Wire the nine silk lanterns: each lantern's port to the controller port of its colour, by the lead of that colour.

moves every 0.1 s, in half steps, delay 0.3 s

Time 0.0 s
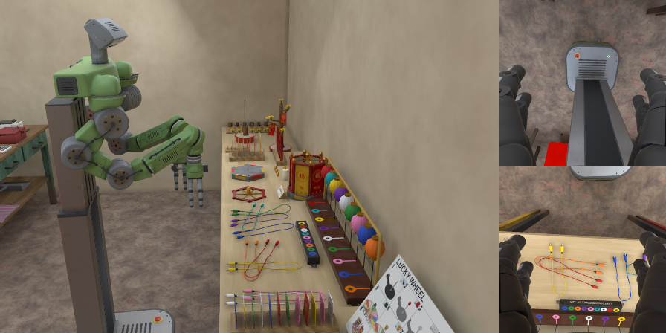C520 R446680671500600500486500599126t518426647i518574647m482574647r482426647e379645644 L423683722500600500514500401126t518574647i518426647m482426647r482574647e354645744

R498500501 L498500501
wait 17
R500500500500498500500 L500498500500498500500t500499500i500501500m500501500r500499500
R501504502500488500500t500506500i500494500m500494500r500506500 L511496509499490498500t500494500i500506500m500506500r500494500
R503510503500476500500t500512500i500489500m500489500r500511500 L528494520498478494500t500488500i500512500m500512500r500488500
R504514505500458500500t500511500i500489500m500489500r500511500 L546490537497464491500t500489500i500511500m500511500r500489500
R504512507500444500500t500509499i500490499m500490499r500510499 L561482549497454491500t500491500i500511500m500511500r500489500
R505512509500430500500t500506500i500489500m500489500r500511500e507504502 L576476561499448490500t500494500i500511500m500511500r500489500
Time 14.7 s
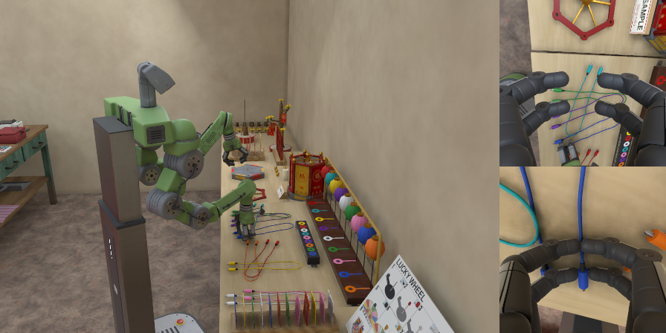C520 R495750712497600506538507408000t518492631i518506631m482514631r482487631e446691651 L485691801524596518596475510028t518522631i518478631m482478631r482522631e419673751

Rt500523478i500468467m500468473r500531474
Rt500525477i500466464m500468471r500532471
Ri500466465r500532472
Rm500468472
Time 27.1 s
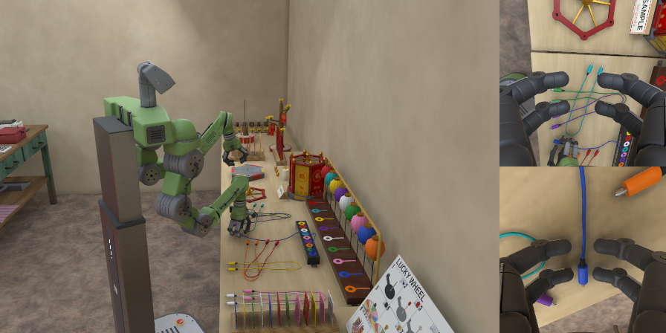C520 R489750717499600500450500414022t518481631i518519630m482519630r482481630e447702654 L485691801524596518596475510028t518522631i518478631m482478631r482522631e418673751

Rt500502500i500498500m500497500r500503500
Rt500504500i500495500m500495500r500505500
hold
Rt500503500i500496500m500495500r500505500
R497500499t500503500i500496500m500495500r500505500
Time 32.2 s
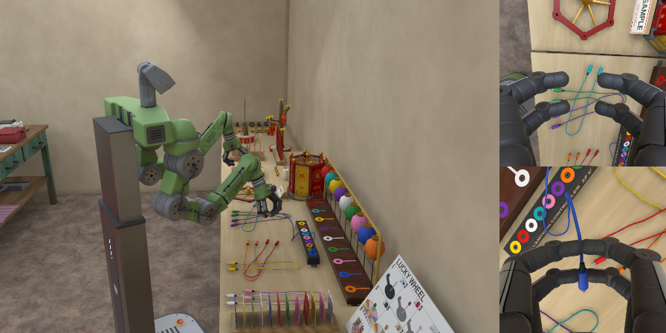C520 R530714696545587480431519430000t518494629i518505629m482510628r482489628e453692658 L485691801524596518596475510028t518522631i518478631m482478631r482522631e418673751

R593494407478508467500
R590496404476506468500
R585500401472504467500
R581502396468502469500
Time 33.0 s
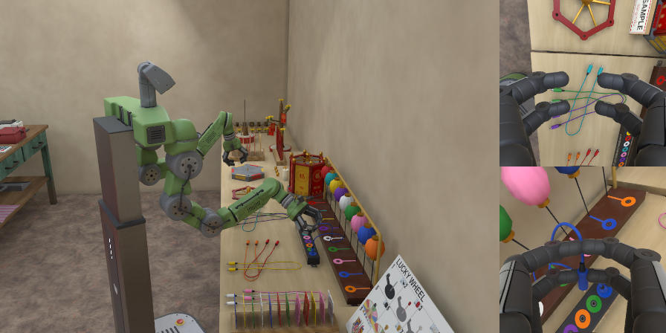C520 R572710656573547451435529430000t518494630i518505629m482510628r482489628e459701654 L485691801524596517596475510028t518522631i518478631m482478631r482522631e418673751

R549542415447486482500
R532554445458488487500i500468469e518506485 Le503502501
R517552471475492494500
R509542489
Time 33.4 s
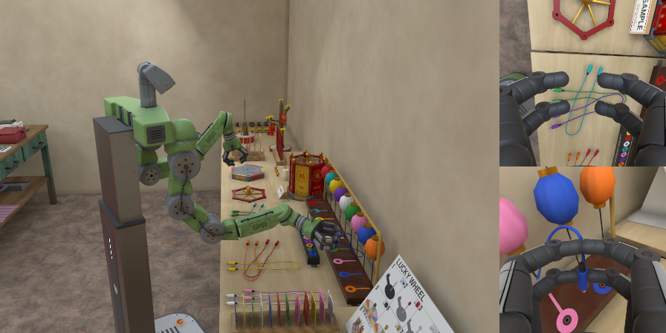C520 R586712635580518443441518422000t518494630i518505630m482510628r482489628e462706649 L485691801524596517596475510028t518522631i518478631m482478631r482522631e418673751

R503522497
hold
R497500499
hold
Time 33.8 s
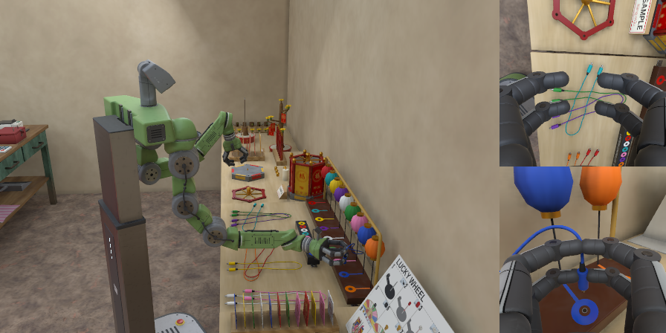C520 R594722625585498447447501415000t518494630i518505630m482510628r482489628e466707647 L485691801524596518596475510028t518522631i518478631m482478631r482522631e418673751

hold
R498518501499498498500
R498536501
R498534501
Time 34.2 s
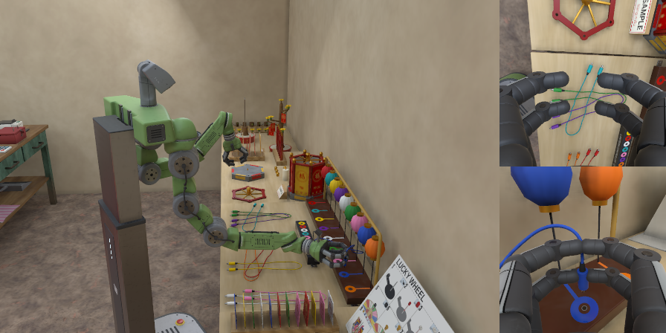C520 R594723625585498447447501415000t518494630i518505630m482510628r482489628e466707647 L485691801523596518596475510028t518522631i518478631m482478631r482522631e418673751

R498522501
R498516501
R498514501
R498512501
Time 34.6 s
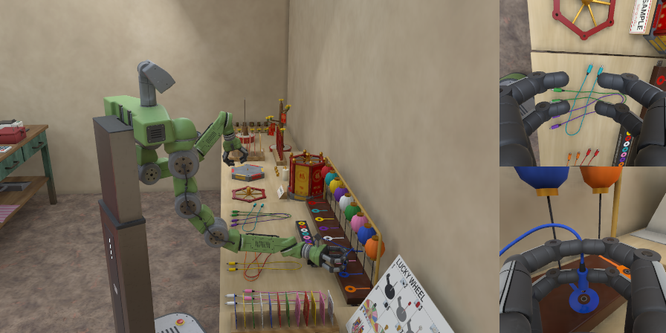C520 R594729625585497448448502415000t518494630i518505630m482510628r482489628e467708647 L485691801523596518596475510028t518522631i518478631m482478631r482522631e418673751

R498514501
R497522499
R497526499
R497526499
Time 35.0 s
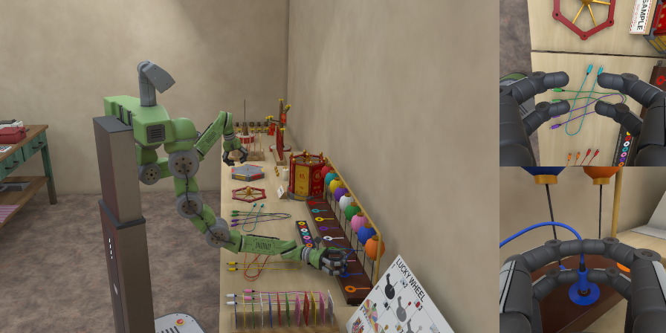C520 R594732625585497448448502415000t518494630i518505630m482510628r482489628e468708648 L485691801524596518596475510028t518522631i518478631m482478631r482522631e418673751

hold
hold
R497512499
R497506499
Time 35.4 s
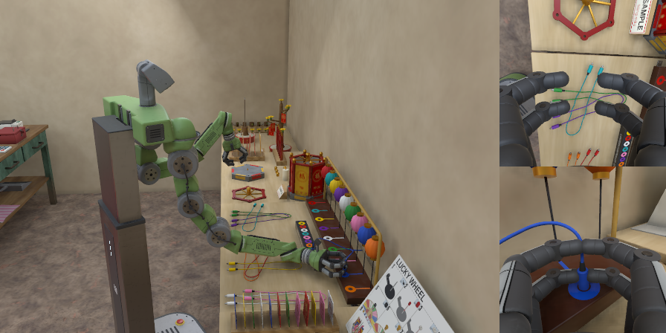C520 R594734625585496448448502415000t518494630i518505630m482511628r482489628e470708648 L484691801524596517596474510028t518522631i518478631m482478631r482522631e419673751

R497502499
R497498499
R497496499
hold
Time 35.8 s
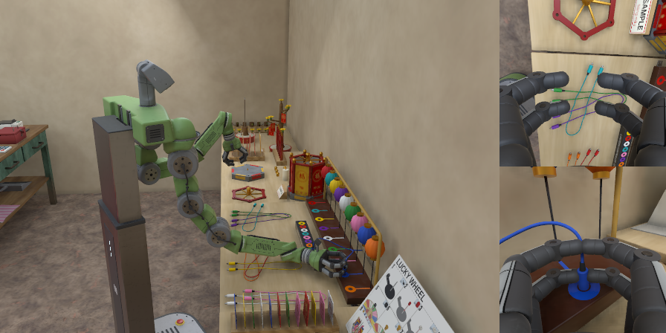C520 R594734625585497448448502415000t518494630i518505630m482510628r482489628e469708648 L485691801524596517596475510028t518522631i518478631m482478631r482522631e419673751

R498500501
R498504501
hold
hold
